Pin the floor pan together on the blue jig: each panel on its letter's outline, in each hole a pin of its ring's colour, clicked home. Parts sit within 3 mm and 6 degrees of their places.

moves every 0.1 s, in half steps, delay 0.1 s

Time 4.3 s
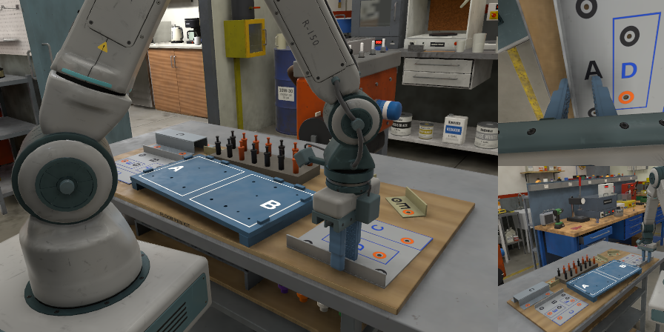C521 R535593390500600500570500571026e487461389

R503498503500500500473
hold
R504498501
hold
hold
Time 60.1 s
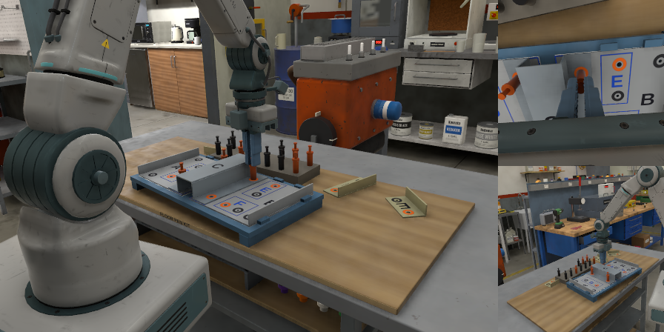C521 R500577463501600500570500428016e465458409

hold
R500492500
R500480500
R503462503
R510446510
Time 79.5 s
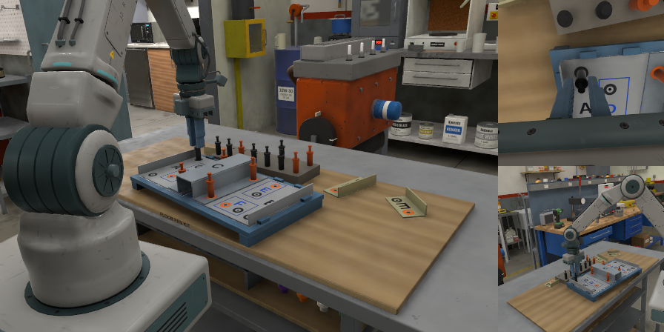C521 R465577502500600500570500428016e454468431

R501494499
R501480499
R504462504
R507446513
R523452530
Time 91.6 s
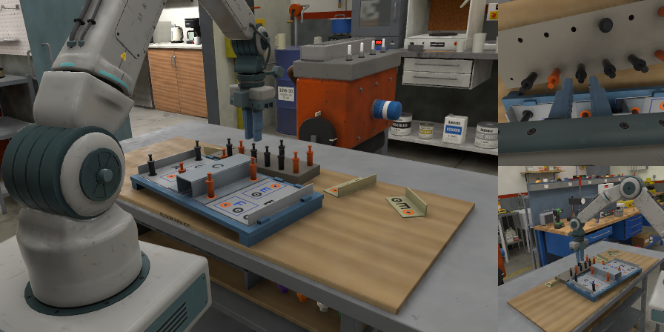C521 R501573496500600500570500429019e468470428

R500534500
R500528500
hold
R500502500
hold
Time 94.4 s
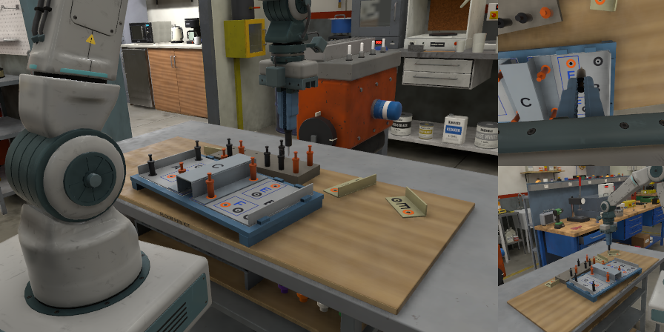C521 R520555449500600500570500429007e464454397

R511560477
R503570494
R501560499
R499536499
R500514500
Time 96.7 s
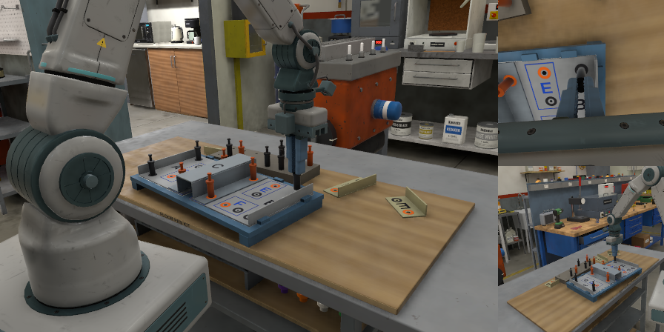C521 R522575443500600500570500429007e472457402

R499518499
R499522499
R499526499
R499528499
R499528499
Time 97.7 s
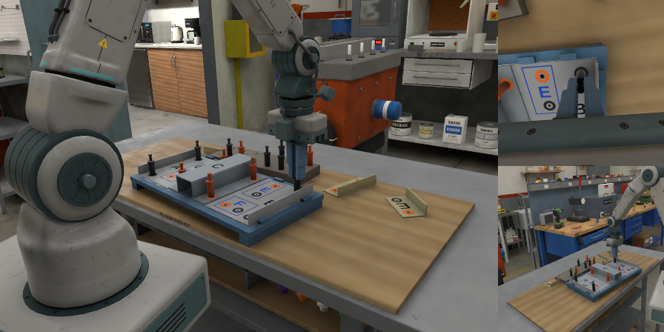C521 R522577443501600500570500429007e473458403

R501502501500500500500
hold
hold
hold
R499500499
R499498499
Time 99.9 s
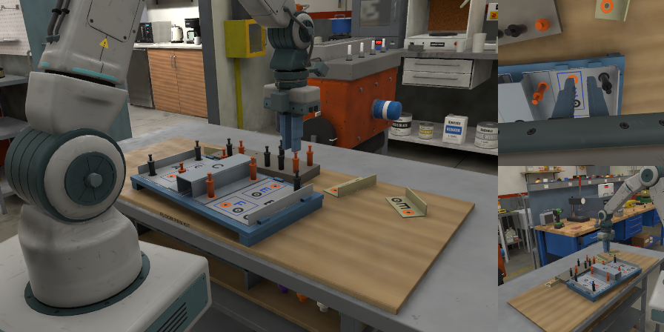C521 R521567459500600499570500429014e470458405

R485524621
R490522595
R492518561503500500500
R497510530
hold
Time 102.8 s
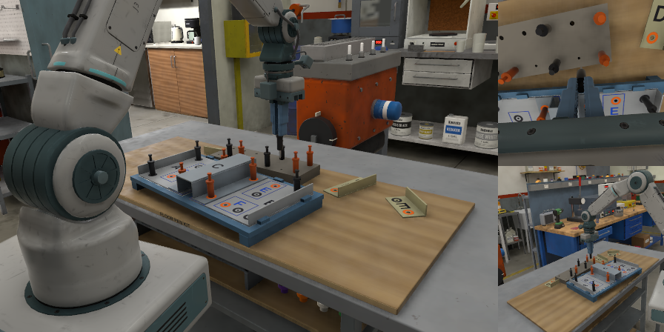C521 R516565480500600500570500429007e471465418

R467494389
R463498374
R461500369
R461500369
R460498368
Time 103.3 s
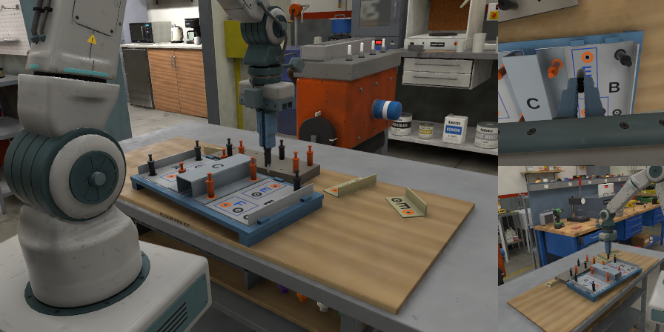C521 R507564451500600501570501429007e462454400

R463498371
R466502379
R472512405
R480524434
R491528466
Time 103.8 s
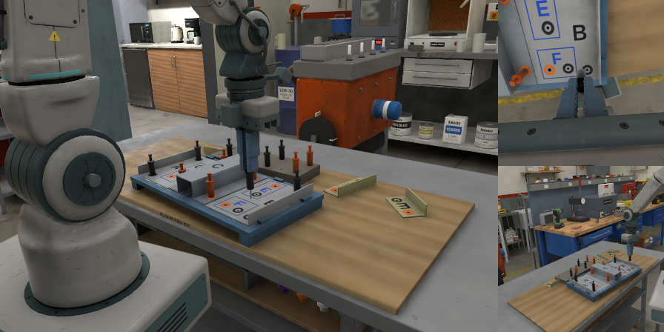C521 R499566422500600501570501429007e450448380

R497522486
R500512497
hold
hold
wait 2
R500502500
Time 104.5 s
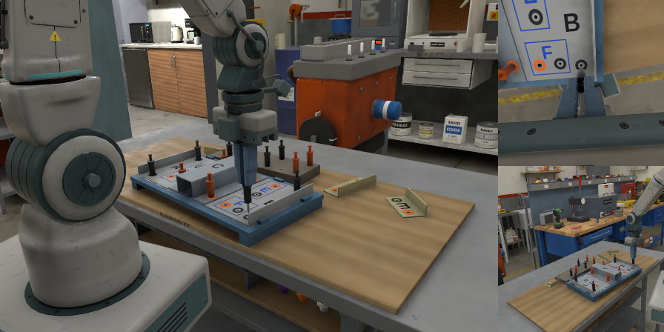C521 R498570419500600500570500429007e450448380

R501506501
R500510500
R500512500
R501512499
R501512499
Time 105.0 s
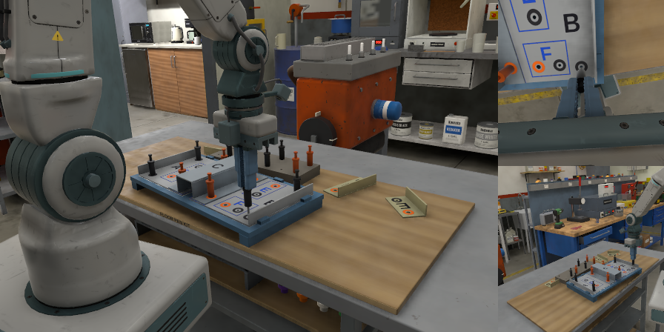C521 R498572419500600500570500429007e451449381

R500512500
R499510501
R500510500
R500514500
R500516500
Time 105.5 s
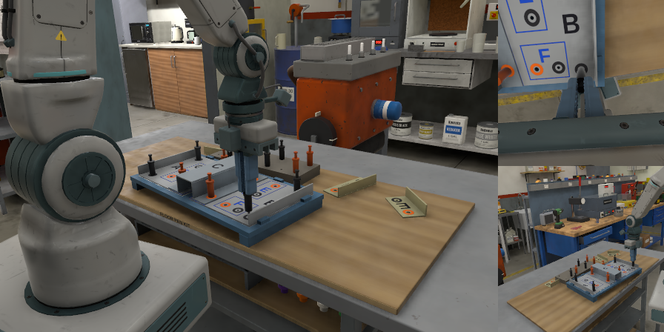C521 R498574419500600500570500429007e453449383

R500516500
R500514500
R499516499
R499520499
R499524499
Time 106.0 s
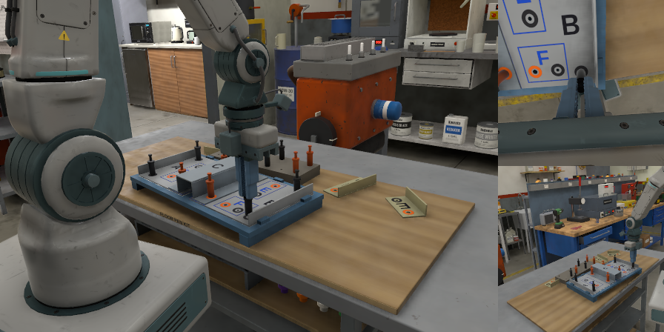C521 R498576419500600501570500429007e454449385

R499522499
R499522499
R499524499
R499530499
R500500500
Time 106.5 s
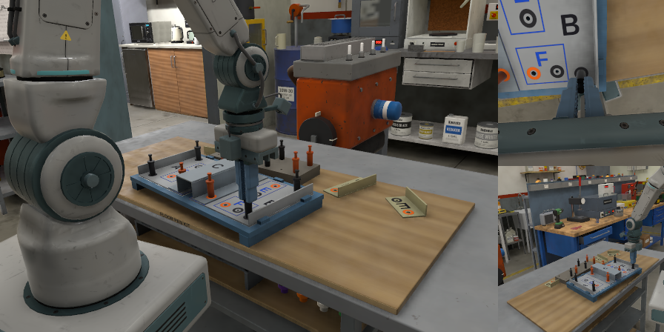C521 R498578419500600501570500429007e456450386

hold
hold
hold
hold
hold
hold
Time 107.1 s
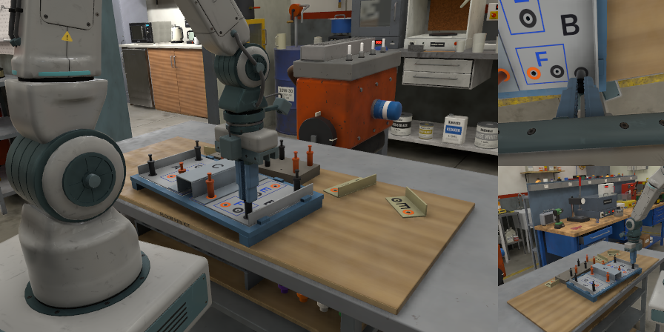C521 R498578419500600500570500429007e455450386

R499498499
hold
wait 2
R500498500499500501510
R500498500499500501507
hold
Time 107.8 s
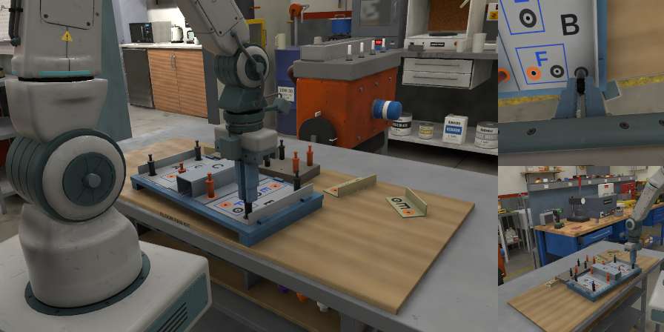C521 R498577419500600500570500429017e455450385

hold
R500494500
R500480500
R504462501
R509446505
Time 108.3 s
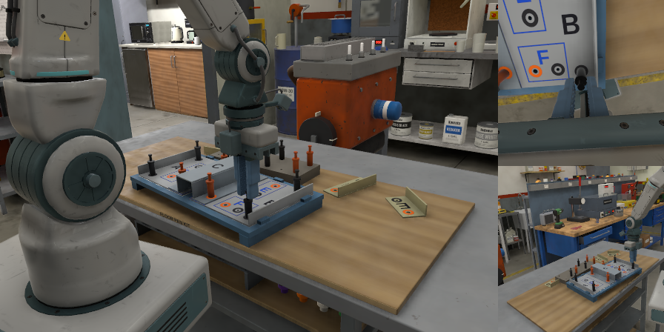C521 R498575419500600500570500429014e454449384

R527448520500502500500
R553470540500506500500
R581492557500508500500
R601502571500508500500
R610502576500508500511
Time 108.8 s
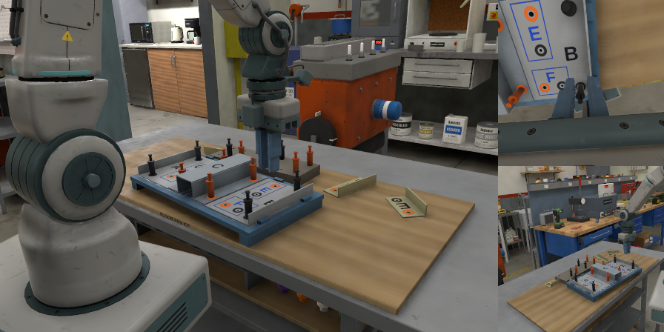C521 R511566428500600500567500426014e456450386

R612502579500510500500
R612502579501510499500
R612500579501508499500
R611506578501508499500
R608518578500510500500
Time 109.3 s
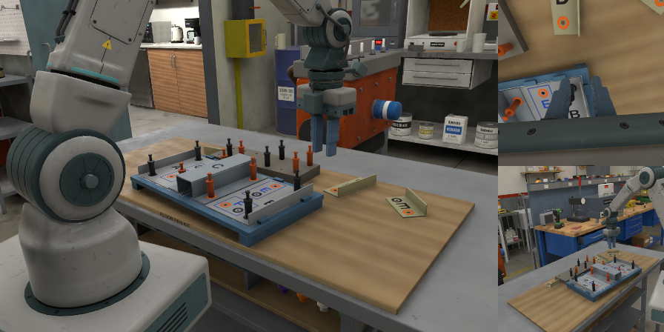C521 R539566448500600500561500421025e475460405

R594538567501508499500
R571558550501506499500
R543562530
R522548515
R506526506
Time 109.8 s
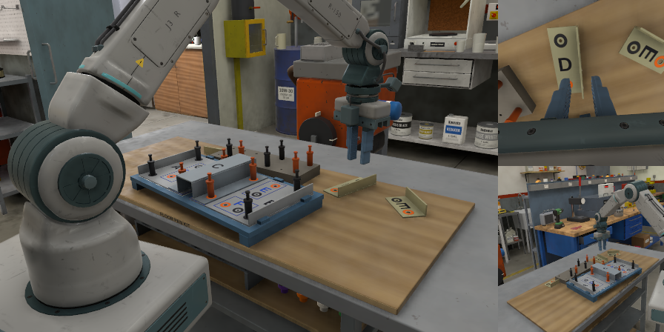C521 R558578461499600500557500418025e492476419

hold
R499502499
hold
hold
R500508500
R499518501
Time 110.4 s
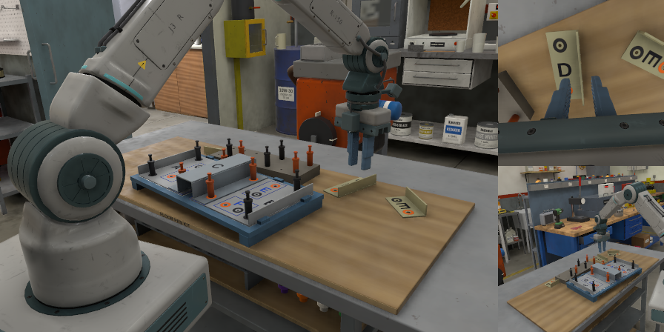C521 R558580461500600500557500418025e494478420

R497538500
R499552499
R499556499
R500546500
R500526500
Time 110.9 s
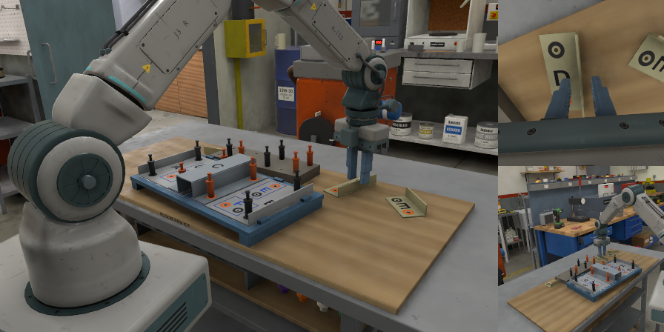C521 R558590461500600500557500418025e496482422

R500510500
hold
hold
R500500500500500500474
hold
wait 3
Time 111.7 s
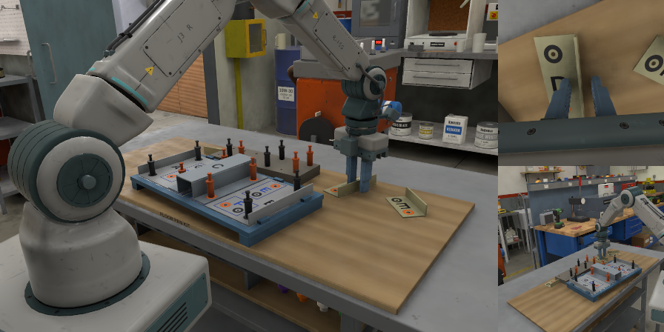C521 R558593461500600500557500418025e497484423

hold
hold
hold
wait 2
R500486500
R500470500
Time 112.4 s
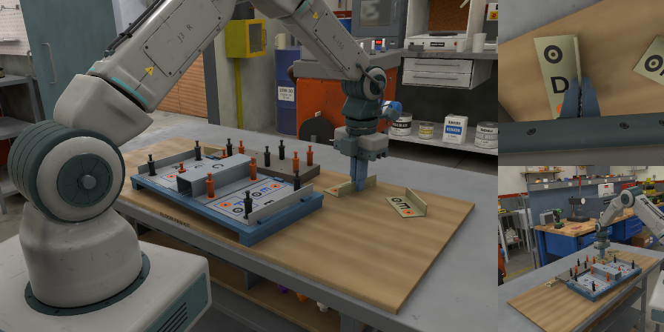C521 R558593461500600500557500418002e497484423

R500438500
R501412501
R500394500
R497396500
R484418502
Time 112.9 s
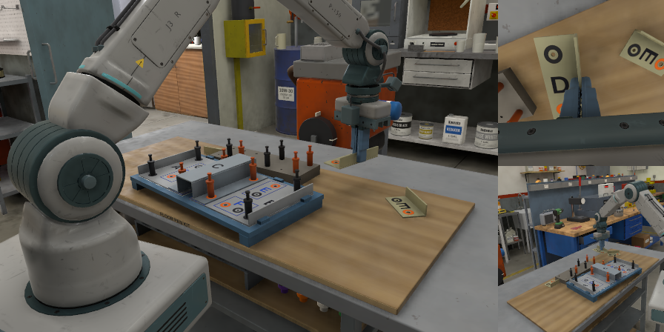C521 R558574461500600500557500418002e493477419

R466444507
R431470512500496500500
R399488517500494500500
R376498520500494500500
R368500521499492501500
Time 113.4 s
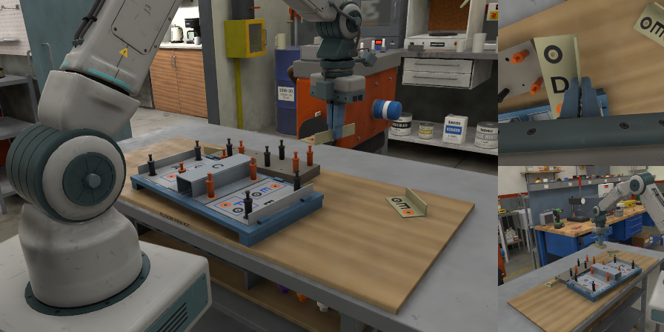C521 R542564464500600501559500419002e482467415

R365500521499492501500
R365498521499492501500
R363498522500494500500
R365500521500494500500
R365500521500492500500
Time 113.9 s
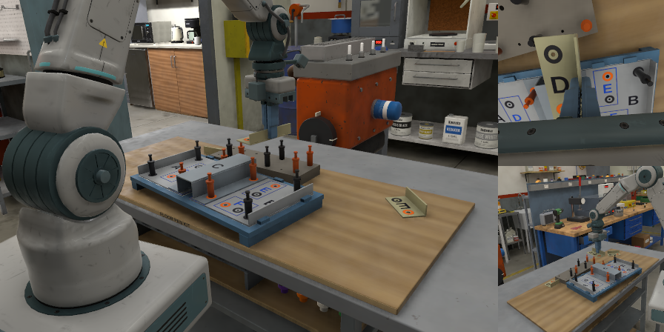C521 R507564469500600500564500423002e465458410

R366498522499492501500
R366498522499492501500
R370500520500494500500
R391508516500494500500
R417516512
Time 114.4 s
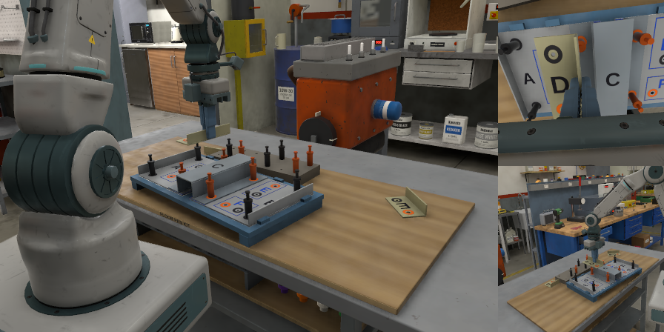C521 R474564475501600500569499427002e452455407

R454542508500498503500
R479566505
R496576499
R500566500
R501540499
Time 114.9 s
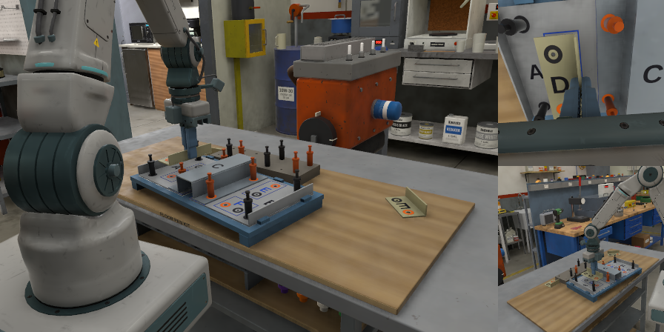C521 R465577476500600500570500428002e450457414

R500518500
hold
R500500500
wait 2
R500502500
R500504500500500503500
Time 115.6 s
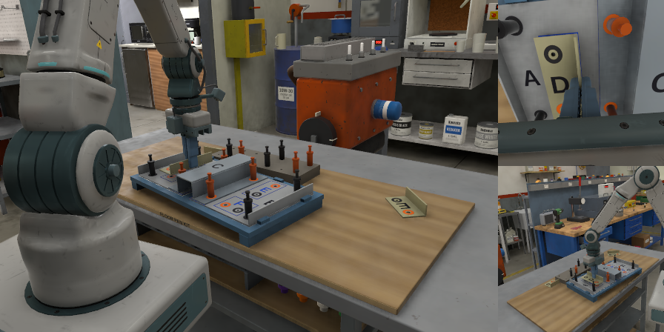C521 R465581476500600500570500428002e451459417

R500510500
R501514499
R500516500
R500512500
R500508500
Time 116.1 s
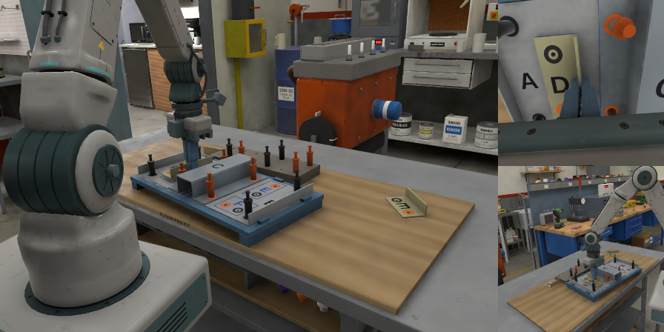C521 R465584476498600500570501428002e452460419

hold
hold
R500500500500500500513
hold
hold
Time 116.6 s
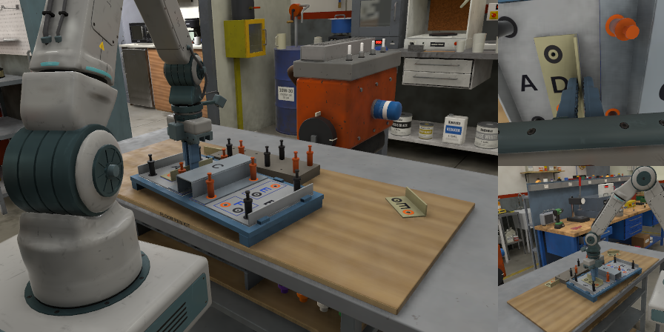C521 R465585476499600500570501428015e452461420

hold
R500488500
R500472500
R500440500
R503420503
R510428518
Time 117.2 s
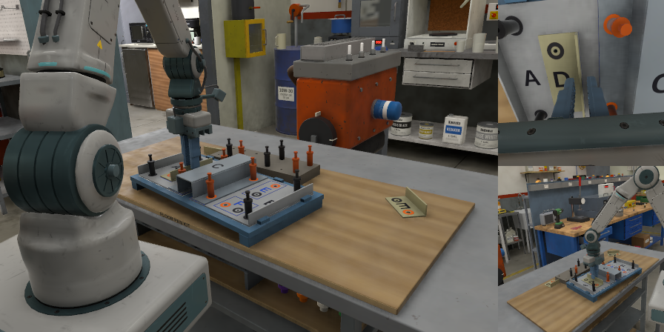C521 R465579476499600500570501428015e451459416

R522454538
R541482570
R556498595499500499505
R565510609
R565516611
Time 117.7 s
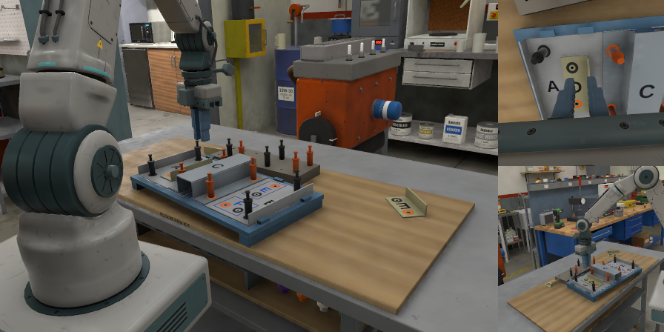C521 R472568489499600500570501428015e454461419

R556518592
R543516568501500499500
R524508539
R509502517
R502500504
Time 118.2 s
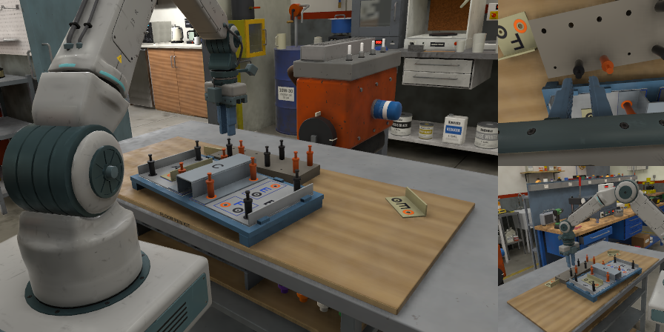C521 R485572509500600499570500428020e460474435

hold
hold
hold
R500506500
R500516500
R500530500
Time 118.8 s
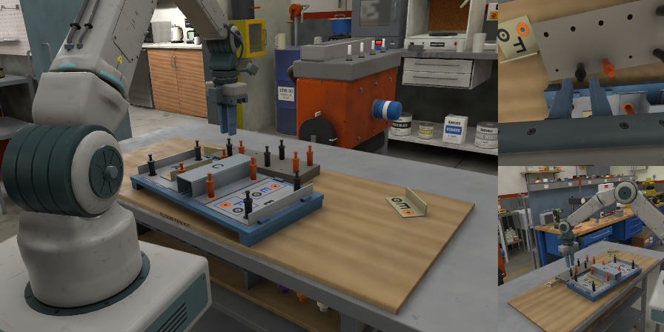C521 R485572510500600500570500428020e461474436

R500536500
R500528500
R500514500
hold
hold
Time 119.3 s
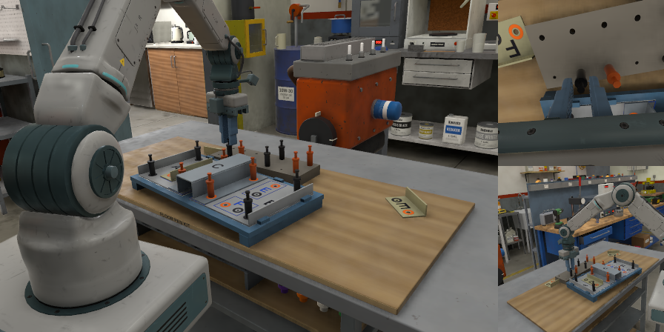C521 R485579510500600500570500428020e461476438

R500500500500500500480
hold
hold
hold
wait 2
R500486500
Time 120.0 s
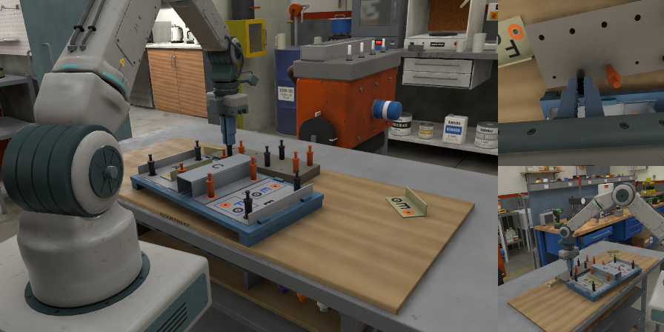C521 R485579510500600500570500428007e461476438

R500470500
R499442499
R496426493
R484436479
R468462461
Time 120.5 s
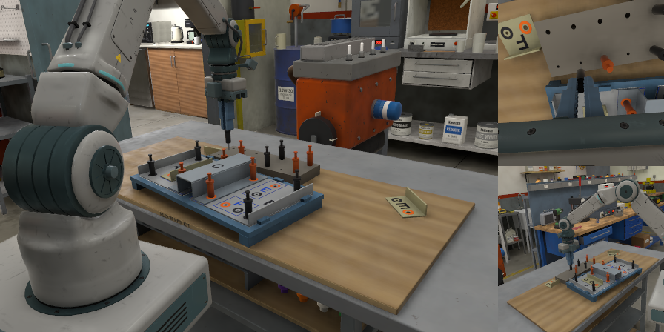C521 R484567509500600500570500428007e460472434

R446484435
R433496417
R434508415
R446518432
R468524458
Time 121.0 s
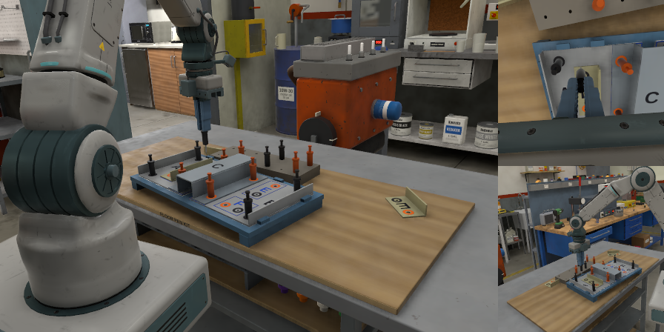C521 R470565492500600500570500428007e453461421

R485522481
R496512493
hold
R500500500
hold
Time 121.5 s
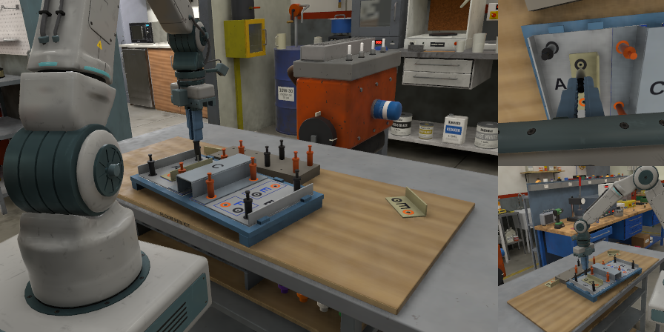C521 R467569488500600500570500428007e451460418

hold
hold
R500500500
R501502501
R501504501
R500508500
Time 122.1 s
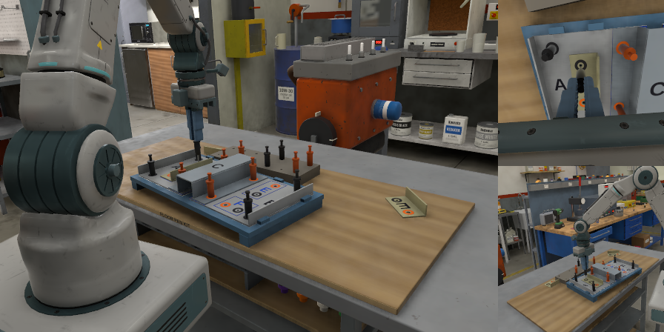C521 R467569488500600500570500428007e451460418

R500510500
R500512500
R500512500
R500512500
R500512500
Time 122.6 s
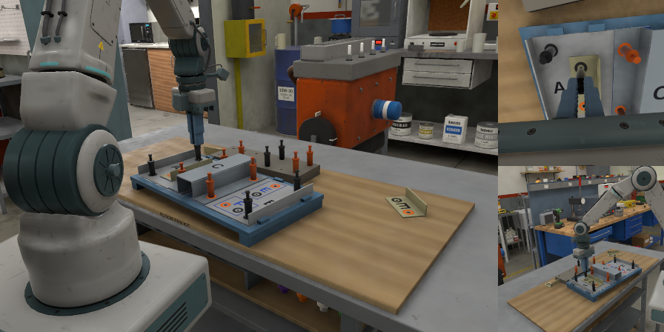C521 R467572488500600500570500428007e451461420

R500512500
R500512497
R500516497
R500518500
R500518500
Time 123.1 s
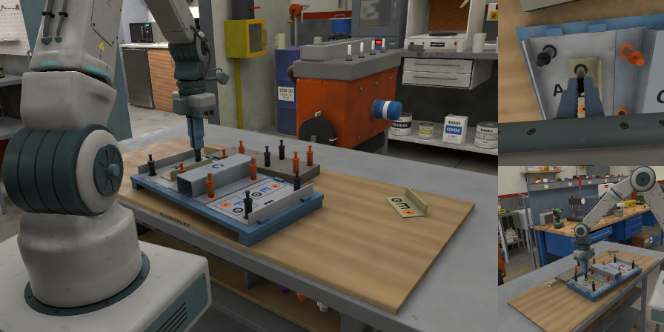C521 R467574488500600500570500428007e452461421

R500518500
R500522500
R501524499
R500528497
R500530497
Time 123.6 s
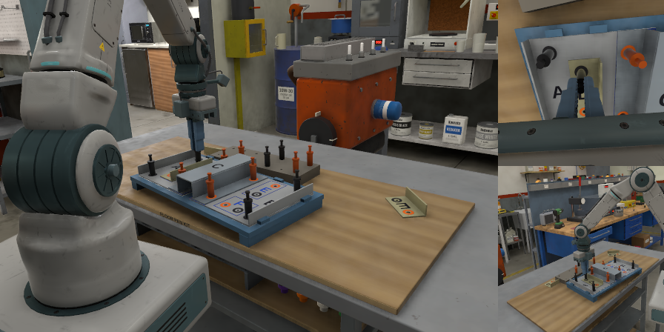C521 R467575488500600501570501428007e452462422

R499532499
R501528499
R501534499
R502502504500500500500
R501502501
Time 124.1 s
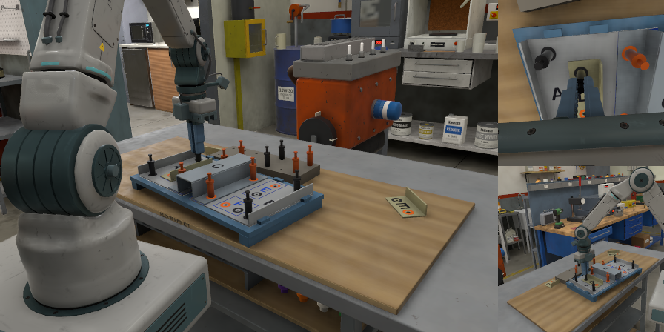C521 R467577488500600501570500428007e452462423

R501502501500500500500
R500502500
hold
hold
R500502500
R501500499
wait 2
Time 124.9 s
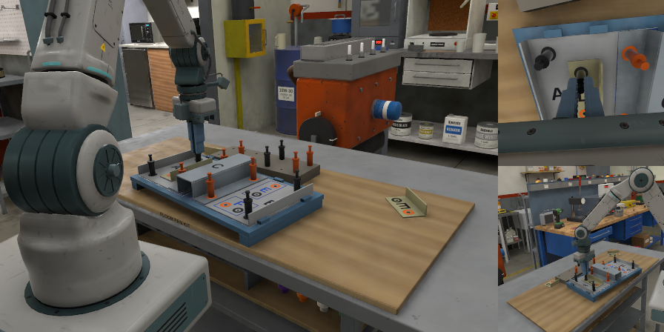C521 R467577488500600501570500428007e452462422

hold
hold
R500500500499500499510
R500500500499500499507
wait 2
R500492500
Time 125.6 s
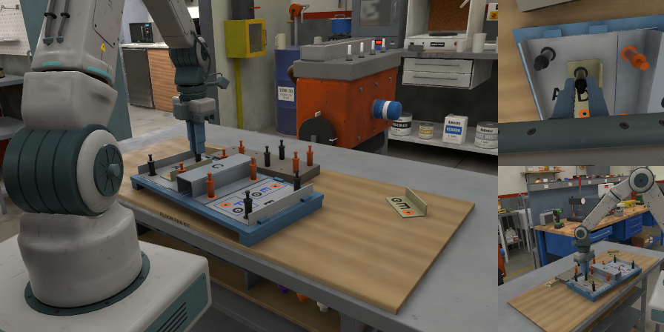C521 R467577488500600500570500428014e452462422

R500478500
R504462501
R511446505
R532450519
R558472535
